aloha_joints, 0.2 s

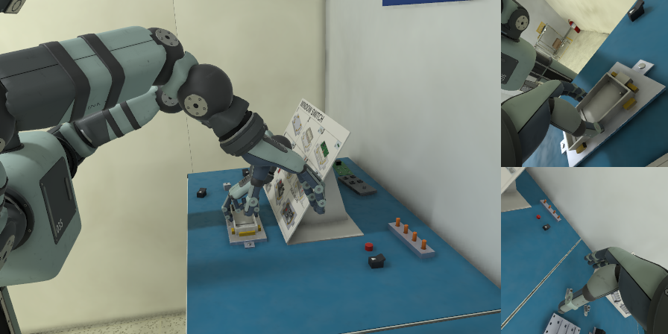R joints 152 39 54 103 66 -14 -29, 516 -224 253, 0 0 -100, 100 0 0, 81, tips 13 -10 103, 18 89 104, 3 90 105, -11 90 102. L joints 118 0 -3 66 -29 -89 -153, 495 204 29, 0 2 -100, 100 0 0, 52, tips 12 -6 105, 20 -71 105, 5 -71 106, -8 -37 47. Torso joints 664. Base. Camera 410 -753 517, 11 93 -35, 99 -14 -6
[2.059, -0.003, -0.044, 1.146, -0.507, -1.551, -2.665, 0.64, 0.012, -0.006, 0.105, 0.020, -0.071, 0.105, 0.005, -0.071, 0.106, -0.008, -0.037, 0.047, 2.656, 0.679, 0.938, 1.797, 1.160, -0.253, -0.508, 1.00, 0.013, -0.010, 0.103, 0.018, 0.089, 0.104, 0.003, 0.090, 0.105, -0.011, 0.090, 0.102, 0.664, 0.000, 0.000, 0.000]

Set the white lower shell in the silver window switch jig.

[2.058, -0.003, -0.044, 1.144, -0.507, -1.551, -2.665, 0.69, 0.013, -0.004, 0.104, 0.020, -0.073, 0.106, 0.005, -0.073, 0.105, -0.008, -0.037, 0.047, 2.655, 0.679, 0.938, 1.796, 1.160, -0.253, -0.508, 1.00, 0.013, -0.010, 0.103, 0.018, 0.089, 0.104, 0.003, 0.090, 0.105, -0.011, 0.090, 0.102, 0.664, 0.000, 0.000, 0.000]
